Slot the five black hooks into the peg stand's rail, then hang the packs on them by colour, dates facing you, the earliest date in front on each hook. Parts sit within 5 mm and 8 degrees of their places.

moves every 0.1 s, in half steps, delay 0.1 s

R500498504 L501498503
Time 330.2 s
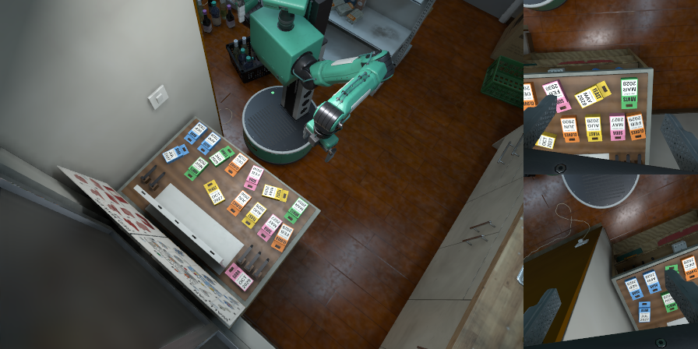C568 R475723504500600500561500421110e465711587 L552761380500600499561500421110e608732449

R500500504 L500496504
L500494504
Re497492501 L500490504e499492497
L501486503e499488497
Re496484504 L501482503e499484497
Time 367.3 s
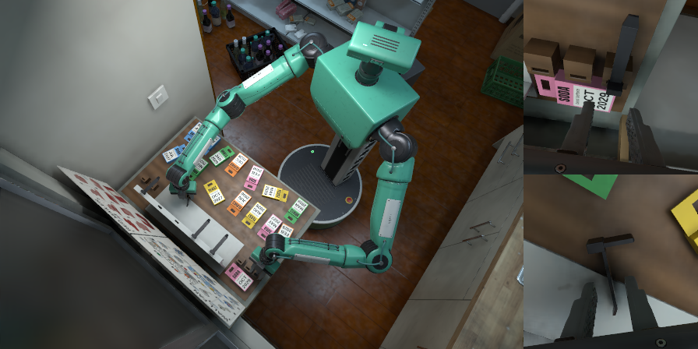C568 R418851360500599488600500499030e471784443 L496837274467586461577501437034e606796288

hold
R501498503500500500470
R501498503
hold
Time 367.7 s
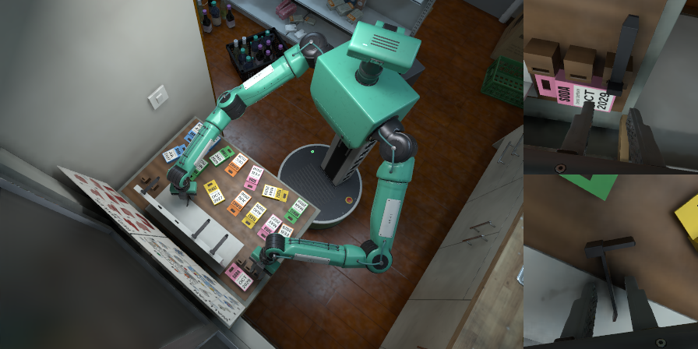C568 R418853360499599488600500499025e471785443 L496837274467586461577501437034e607796288

hold
R503494504500498500500
R503482504500486500500e496484494
R503468504502472501500
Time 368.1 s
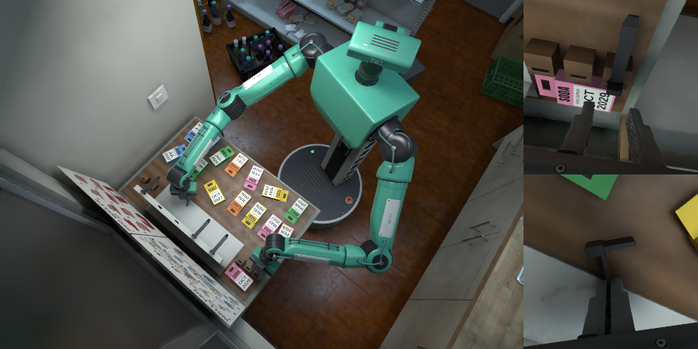C568 R418852360500599488600500499002e471784442 L496837274467586461577501437034e607796288

R503460504502464501500
R506460505502460501500
R505460507502460501500
R506460505502460501500
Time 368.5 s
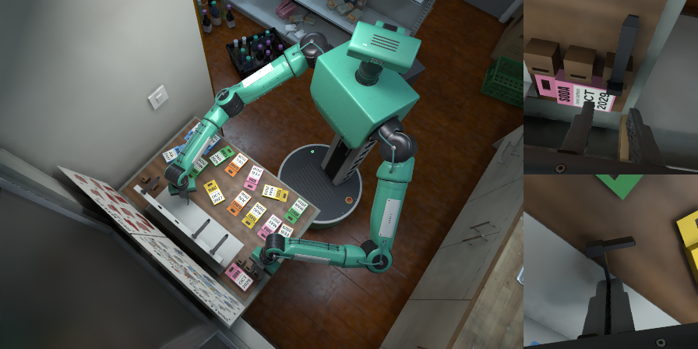C568 R418846360501599490597501523002e469781444 L496837274467586461577501437034e607796288

R508462506502460501500
R511464510502458501500
R516468513502458501500
R521478515502460501500
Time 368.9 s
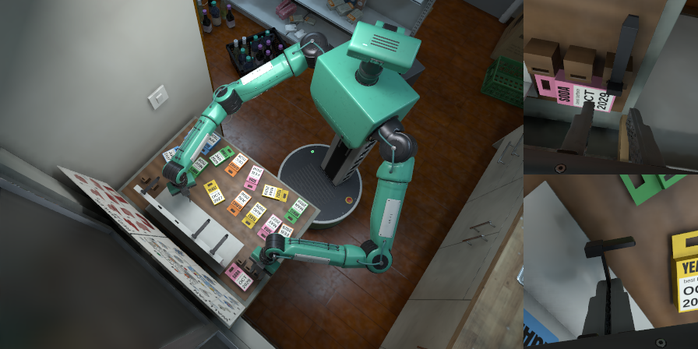C568 R420838361503600492587501550002e467778445 L496837274467586461577501437034e607796288

R523498516503460499500
R520518517501460498500
R517530511501460498500
R513534509500462500500e504506493
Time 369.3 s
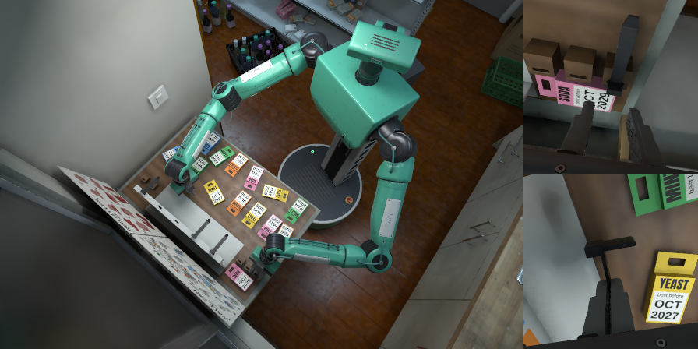C568 R424837364505600494568501573002e466778449 L496837274467586461577501437034e607796288

R508534506500468500500
R504532506500478500500
R504520504500488500500
R504506502
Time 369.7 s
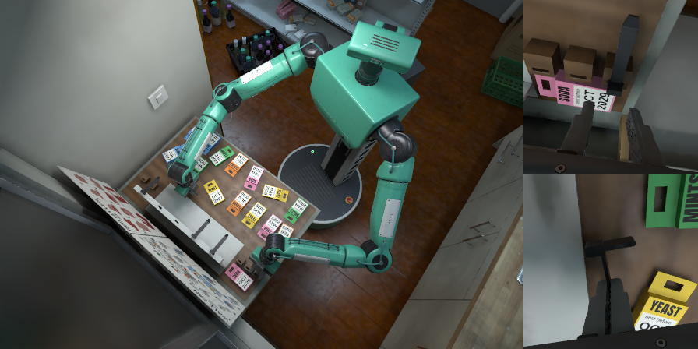C568 R425845365507600496550500587002e467780448 L496837274467586461577501437034e607796288

hold
hold
R501518503498502499500
R501538503
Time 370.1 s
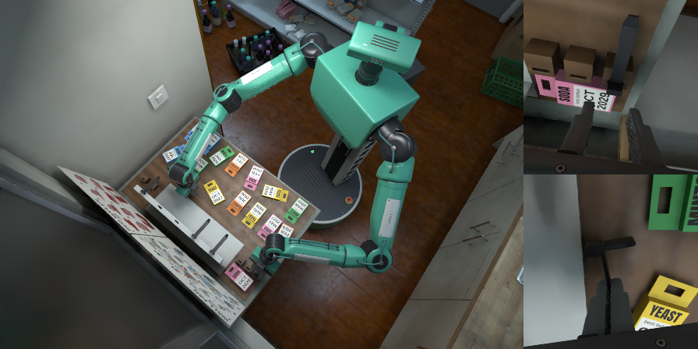C568 R425846365507600496548500588002e467780448 L496837274467586461577501437034e607796288

R503538504
R501520503500500500526
R501506503
hold
